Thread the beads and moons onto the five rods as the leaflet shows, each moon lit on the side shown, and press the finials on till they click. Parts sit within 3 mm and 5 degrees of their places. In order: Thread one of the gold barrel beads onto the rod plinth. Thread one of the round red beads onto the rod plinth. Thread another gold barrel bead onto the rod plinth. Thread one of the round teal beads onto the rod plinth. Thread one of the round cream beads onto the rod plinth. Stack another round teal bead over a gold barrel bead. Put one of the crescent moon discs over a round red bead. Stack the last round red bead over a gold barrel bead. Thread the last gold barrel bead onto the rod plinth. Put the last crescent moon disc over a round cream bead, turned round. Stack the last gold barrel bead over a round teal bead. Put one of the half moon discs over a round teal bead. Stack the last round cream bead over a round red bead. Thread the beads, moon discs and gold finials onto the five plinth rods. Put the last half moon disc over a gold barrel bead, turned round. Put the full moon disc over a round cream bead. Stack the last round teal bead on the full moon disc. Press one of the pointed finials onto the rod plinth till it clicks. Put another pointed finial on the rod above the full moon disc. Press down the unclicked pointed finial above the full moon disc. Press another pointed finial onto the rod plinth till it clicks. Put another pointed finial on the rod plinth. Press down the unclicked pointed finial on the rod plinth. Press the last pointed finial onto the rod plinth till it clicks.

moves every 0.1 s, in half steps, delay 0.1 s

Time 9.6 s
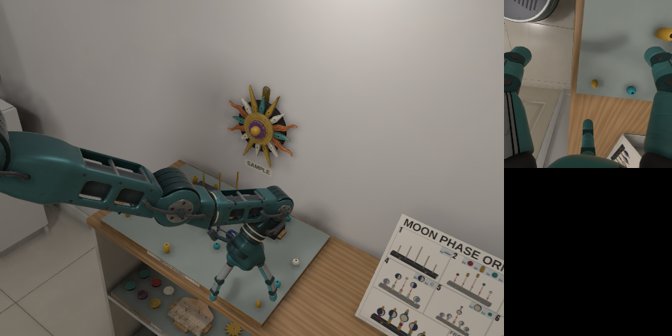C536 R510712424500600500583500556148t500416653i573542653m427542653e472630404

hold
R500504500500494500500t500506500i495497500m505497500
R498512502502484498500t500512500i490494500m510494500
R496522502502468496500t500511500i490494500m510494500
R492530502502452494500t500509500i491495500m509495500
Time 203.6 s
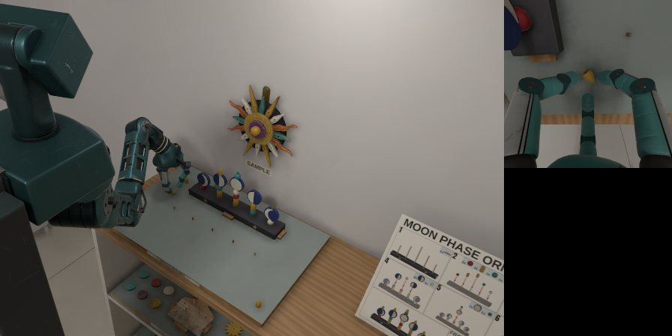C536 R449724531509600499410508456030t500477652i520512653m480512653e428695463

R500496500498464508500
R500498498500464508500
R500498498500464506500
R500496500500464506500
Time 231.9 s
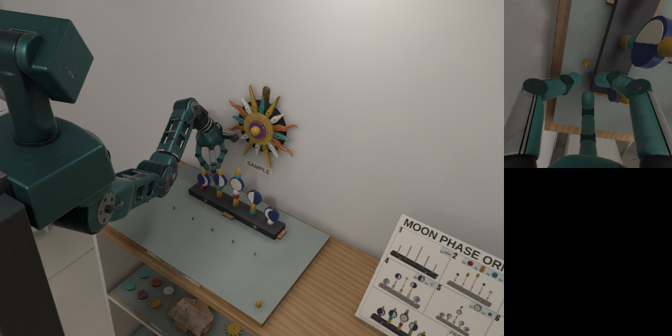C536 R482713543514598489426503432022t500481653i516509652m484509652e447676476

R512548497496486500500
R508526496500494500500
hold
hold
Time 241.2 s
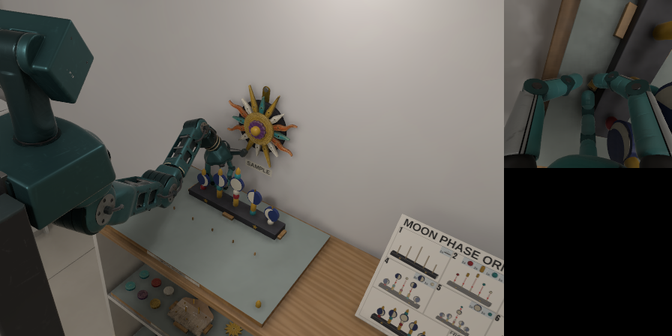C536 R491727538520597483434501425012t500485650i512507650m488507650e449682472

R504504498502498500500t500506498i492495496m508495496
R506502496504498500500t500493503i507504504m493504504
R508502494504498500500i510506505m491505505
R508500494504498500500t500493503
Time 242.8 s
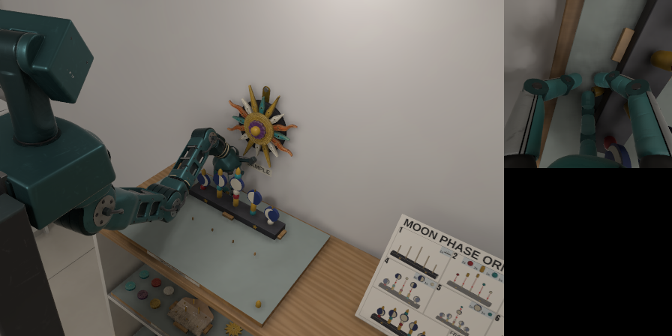C536 R499728535519598495430510429020t500482652i516509653m484509653e453689466

R510498493504510498500
R508500492504510498500
R508500494504508500500
R508500494m501500500
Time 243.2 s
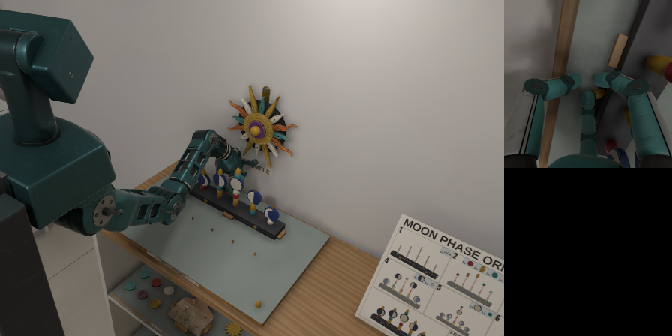C536 R501728534519598496425512435020t500482652i516509653m484509653e453690465

R506500498500500500500
R502498504
R500486506
R496476504t500498500i502501500m497502500
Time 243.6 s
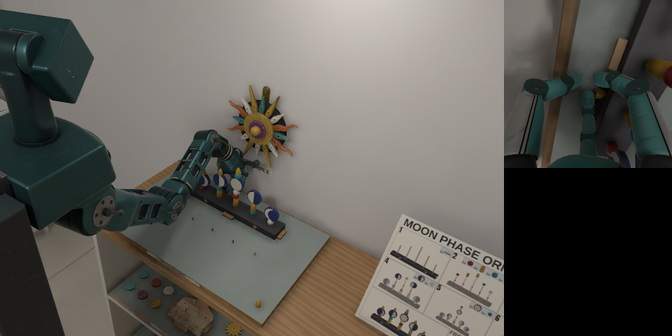C536 R502727534519598496425512435019t500482652i516509653m485509653e454689466

R490476503498496502500t500494500i505503500m494503500
R484482503496492502500
R482490505496490502500
R482500505496492504500
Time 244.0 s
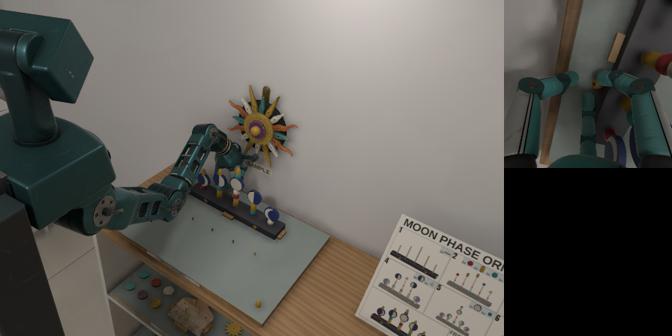C536 R499723535519598495428510431031t500476652i520512653m480512653e453688467

R488502505
hold
hold
hold
R504504498496494502500t500502499i497499499m503498499
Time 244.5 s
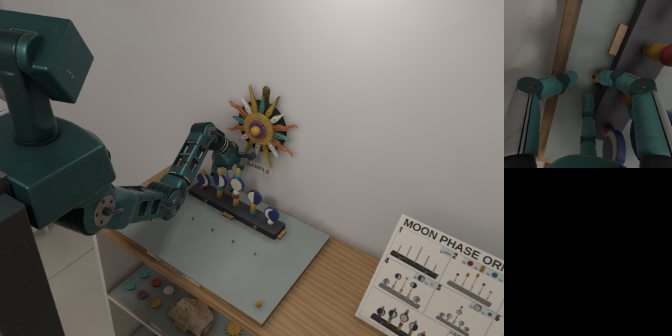C536 R497723536517598494429508430031t500476652i521512653m479512653e453687467

R508510496494488504500t500505498i493496497m507496497
R508516494492486504500t500501500i499499500m501499500
R504522496492488504500t500502500i497498499m503498499
R502520498494490504500t500499501i501501501m499501501
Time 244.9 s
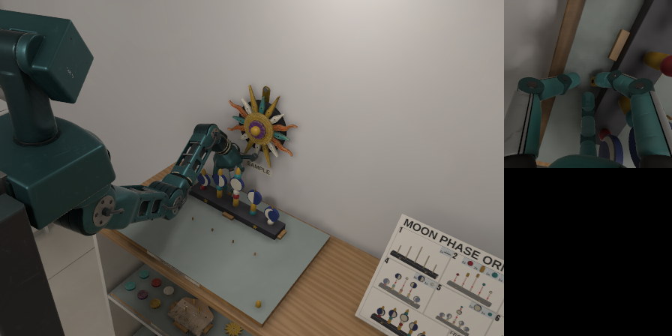C536 R499725535516598491434504425023t500479651i517510651m483510651e454686467

R500514498496492502500t500501500i499499500m501499500
R500510498t500504499i495497498m505497498
R500510498t500501500i500500501m501500500
Rt500503499i497498499m504498499
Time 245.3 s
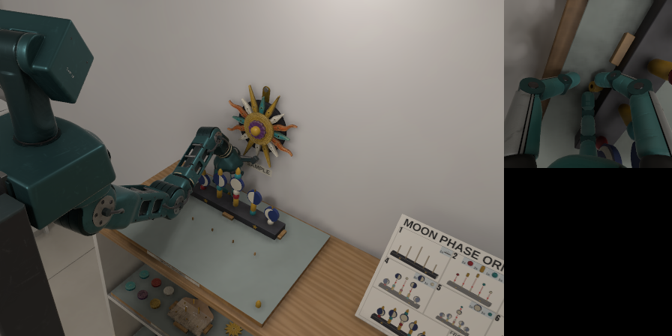C536 R499729535515598489439501421019t500481651i515508651m485509651e455686467

Rt500498501i504502502m496502502
Rt500501501i500500501m500500501
Rt500503501i498499501m498501501
Ri496498500
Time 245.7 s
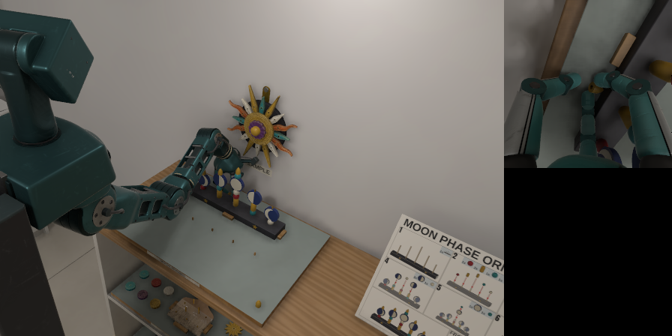C536 R499729534515598489439501421021t500480652i516509652m485509652e455686467

Ri498499500m499501501
Rt500502499i496498498m504498499
Rt500505497i492496495m508495496
Rt500507496i490494494m511494495
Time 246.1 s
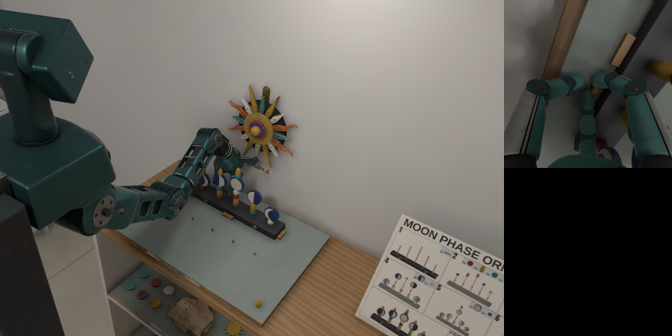C536 R499729534515598489439501421015t500485652i513508652m485508652e455686467

hold
hold
hold
hold
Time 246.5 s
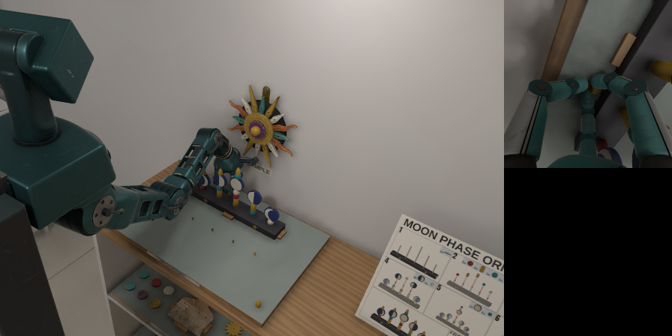C536 R499729534515598489439501421009t500491648i512507651m487508651e455686467

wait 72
R500498502504504500500
R502496506508508500500
R500496506510510499500
R498496508510510499500
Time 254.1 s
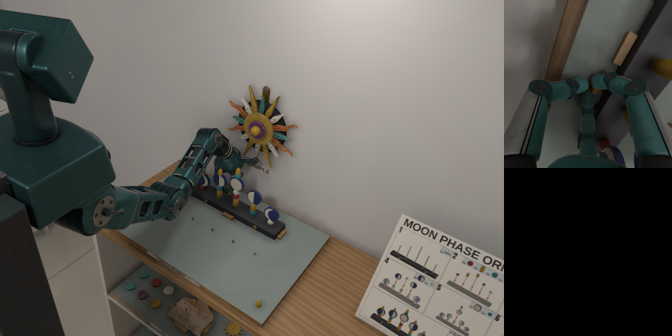C536 R499729535515599492436504424009t500491648i512507651m487508651e455687467

R493496510510510501500
R491496512510510501500
R483498515508510502500
R477498521508510502500
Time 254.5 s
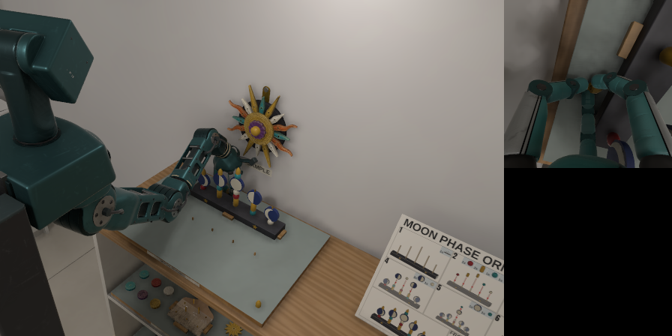C536 R497728538514599499429509430009t500491648i512507651m487508651e453688467

R468498528508508504500
R460500534506504504500
R448500541506502506500
R435500549504500508500
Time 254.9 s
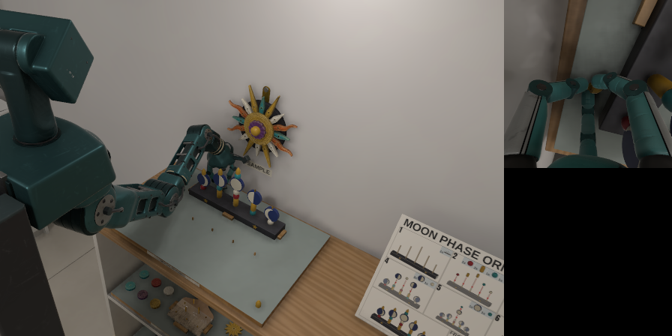C536 R488728545510599503426510433009t500491648i512507651m487508651e450685470

R429500548502502508500
R428498544502504506500
R434500535502510504500
R443500525500516504500
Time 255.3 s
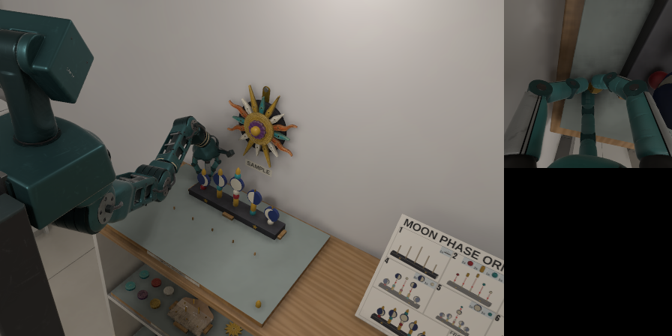C536 R473728555506600504423507436009t500491648i512507651m487508651e443677477

R447500513500526504500
R450500505500532504500
R456502496498536504500
R465500488498536504500
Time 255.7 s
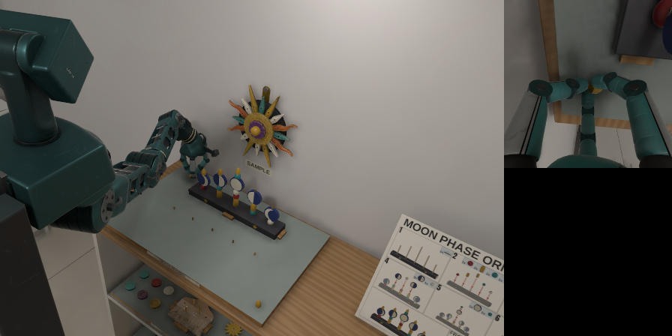C536 R463728556504600503413505451009t500491648i512507651m487508651e439672480

R471500482500536504500
R477500479500536502500
R479502475498536502500
R480502471498534504500
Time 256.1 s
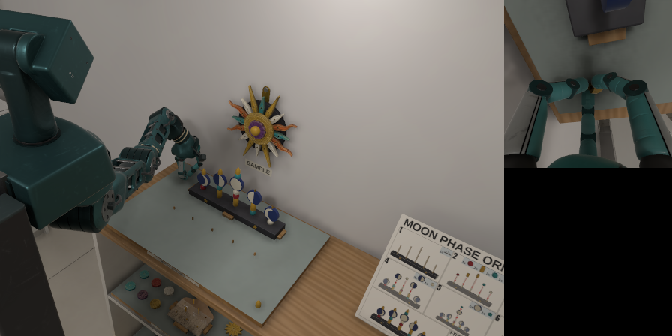C536 R457728552502600501402502480009t500491648i512507651m487508651e434669482

R482502467498536504500
R484502465498536502500
R488500467498530502500
R489502471500522502500
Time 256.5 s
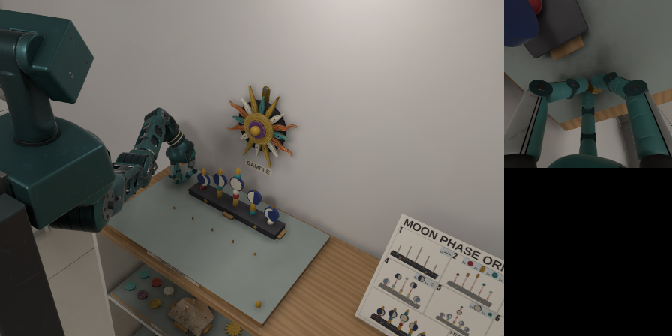C536 R453729545500600501400500505009t500491648i512507651m487508651e432674480

R495504482500512500500
R498508494t500499500
Rt500496502i495497497m505497497
R500502500t500490503i503502500m498501500
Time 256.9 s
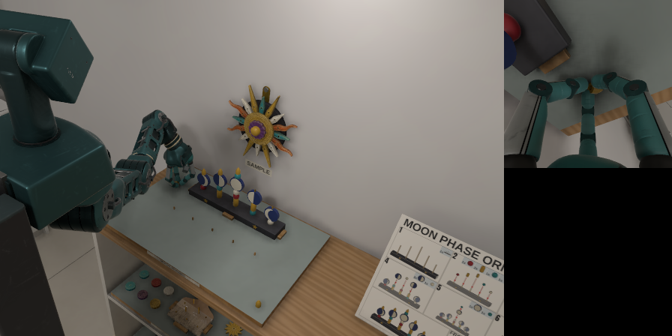C536 R453730543500600501401500510010t500490649i512507651m487508651e432677478

Rt500487504i508504501m493504501
Rt500489502i508505501m493504501
Rt500494501m494504501
hold
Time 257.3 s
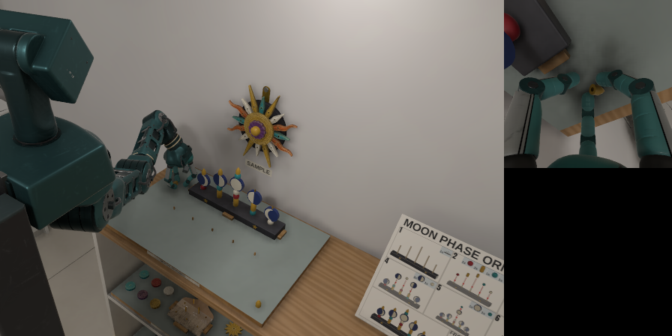C536 R453730543500600501401500510028t500478652i519511652m481511652e432677478

hold
hold
hold
R500486500t500499500m498501500
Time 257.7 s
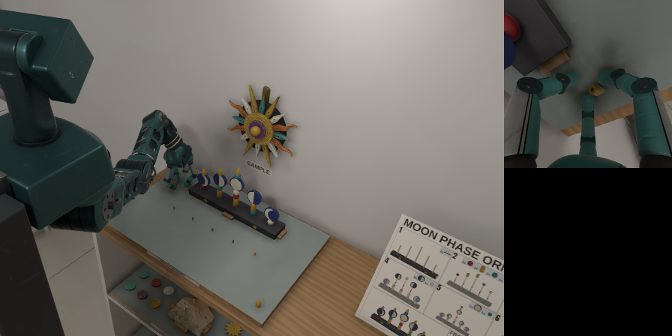C536 R453730543500600501401500510031t500476652i521512652m479512652e432677478

R500472500500498500500
R498474502500488500500t500499500
R496484500498476498500
R494492500498468498500m501500500
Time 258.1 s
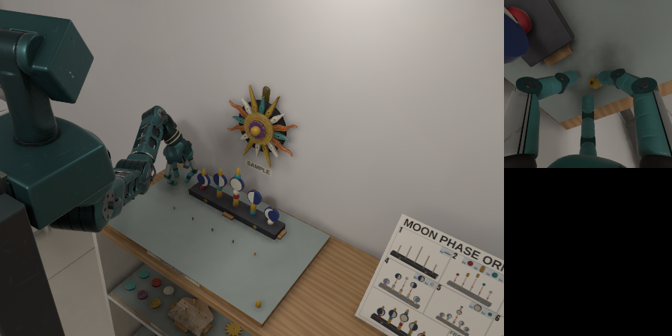C536 R452725543501600500400501501033t500475652i521512652m478513652e432678478

R494492502500466498500
R494494502500464498500
R494494502500464498500
R494494500498464498500
